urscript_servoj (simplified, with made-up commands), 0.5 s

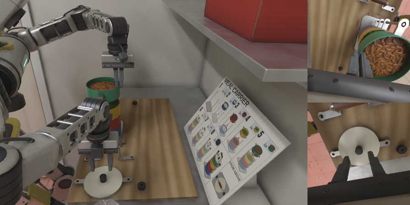R joints 95 79 -106 135 -98 81 -18, 300 -286 84, 0 0 -100, 96 -27 0, 42. L joints 110 4 -92 81 110 -92 154, 414 -54 247, 0 0 -100, -97 23 0, 5. Torso joints 386. Base. Camera 262 -791 599, 32 81 -50, 94 -35 4
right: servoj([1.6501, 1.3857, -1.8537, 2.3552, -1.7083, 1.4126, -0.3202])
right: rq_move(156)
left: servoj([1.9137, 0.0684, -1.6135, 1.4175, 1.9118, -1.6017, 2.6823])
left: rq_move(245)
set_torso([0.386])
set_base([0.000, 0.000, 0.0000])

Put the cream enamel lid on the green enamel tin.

right: servoj([1.6142, 1.3764, -1.8724, 2.3435, -1.7495, 1.3773, -0.3153])
left: servoj([1.8939, 0.0690, -1.6236, 1.4271, 1.9007, -1.5875, 2.6871])
left: rq_move(254)
